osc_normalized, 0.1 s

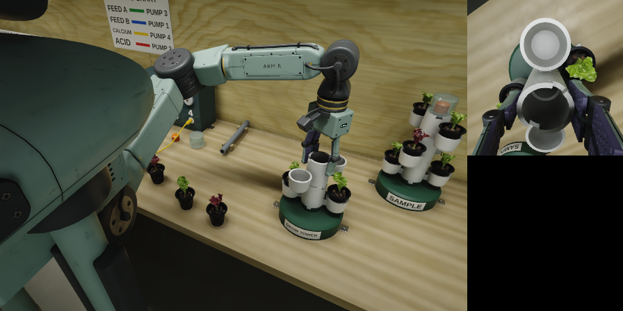R 572 -361 189, 0 0 -100, 64 77 0, 56. Base. Camera -35 -355 606, 77 28 -57, 33 -94 -1

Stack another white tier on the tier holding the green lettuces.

[0.000, 0.000, -0.002, 0.000, 0.000, 0.000, 0.19, 0.000, 0.000, 0.000]
